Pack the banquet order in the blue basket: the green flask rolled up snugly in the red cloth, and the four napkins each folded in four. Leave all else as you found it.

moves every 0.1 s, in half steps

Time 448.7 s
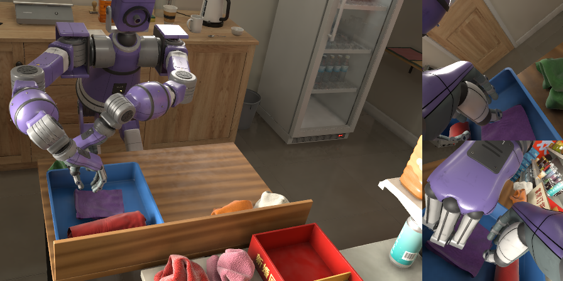C531 R443701499500600500593500537017t515531624i521563625m504563625r488563622e387653551 L435701519503600492593500538016t515469624i521437625m504437626r488437622e500655588

R521540491i500497500m500495500r500495500 L520540504t500495500m500505500r500505500
R522546490t500504500i500497500m500495500r500495500 L523546504t500495500i500504500m500506500r500505500
R519544490t500503500i500497500m500495500r500495500 L522544506t500496500i500504500m500506500r500505500
R515542495t500503500i500496500m500495500r500494500 L516542509t500495500i500504500m500506500r500505500
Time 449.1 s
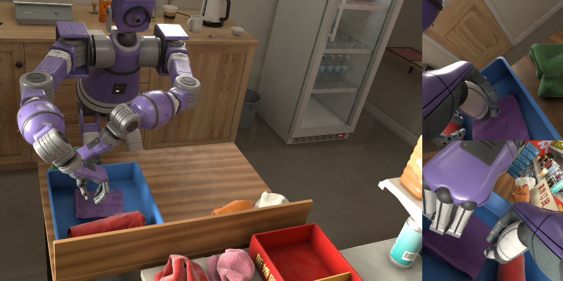C531 R447709498500600500593500537008t515536624i521560625m504557625r488557622e393657550 L439709520503600492593500538006t515463625i521442625m504444626r488443622e505660589

R515540497t500504500i500496500m500495500r500494500 L513540506t500495500i500504500m500506500r500505500
R513538501t500504500i500496500m500495500 L510538504t500495500i500504500r500505500
R510538501t500504500i500496500 L510538504i500505500
R509536502t500504500i500496500 L509534502i500502500m500501499
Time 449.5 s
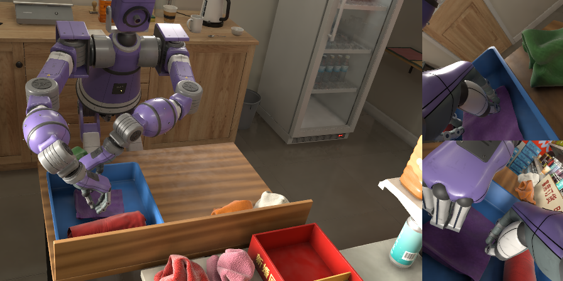C531 R450718498500600500593500537000t515540624i521555625m504551625r488551622e397662550 L441718521503600492593500538000t515459625i521447626m504449626r488449622e507665590

R507530501i500496500 L507530501t500494498i500502499m500502499e505510504
R504524501i500499500m500499500 L504526501t501489496i499504498m500503498
R502520501t500506498i500497499m500498499 L502520501t501489496i499505498
R500516500t501511496i500494498m500495498r500496500 L500516500t500496499i500502499m500501500
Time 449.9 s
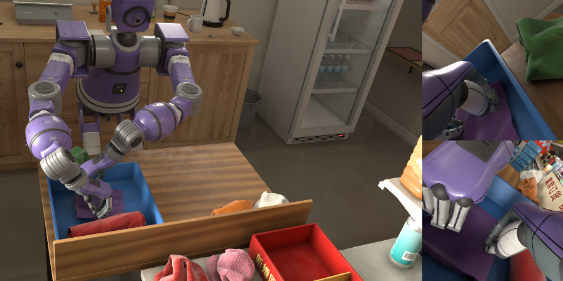C531 R450723498500600500593500537000t515542624i521553625m504550625r488551622e399664551 L442723521503600492593500538000t515456624i521446625m504451625r488449622e507667591

R500514500t501512495i500494497 L500514500t500497499
R500510500t501510496 L500510500
R500508500 L500506500m501502499r500502500
Ri499494498 L500504500t501492497i499505498m501503498r500504500
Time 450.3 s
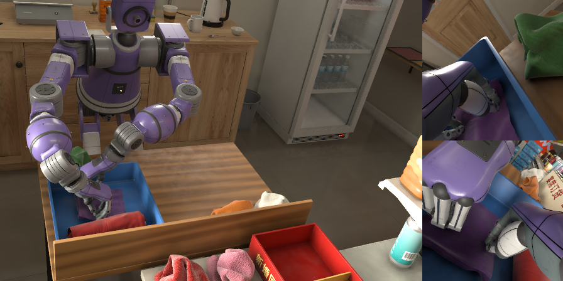C531 R450725498500600500593500537000t515544623i521553625m504549625r488547622e400666551 L442724521503600492593500538000t515457624i521446625m504450625r488450622e507668591

Lt501489496i499506498m501504498
hold
hold
hold
R496500499 L496502499
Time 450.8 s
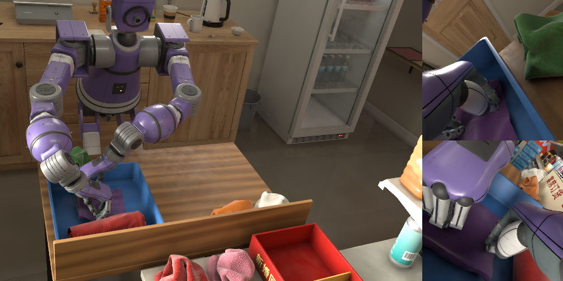C531 R450725498500600500593500537000t515544623i521553625m504548625r488547622e400666551 L442724521503600492593500538000t515456624i521447625m505451625r488453622e507669591

R491500498 L491502498
R488502495 L490502496
R488502495 L488502495
R490500496 L487502497
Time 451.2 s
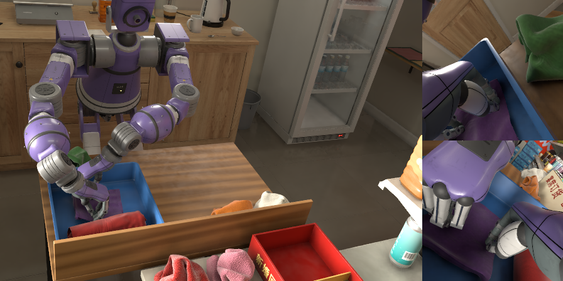C531 R448725497500600500593500537000t515545623i521553625m504548625r488547622e399666551 L440724521503600492593500538000t515456624i521447625m505451625r488453622e505669590

R487500497 L487502497
R487500497 L487502497
R487502497 L487502497
R488502495 L487502497
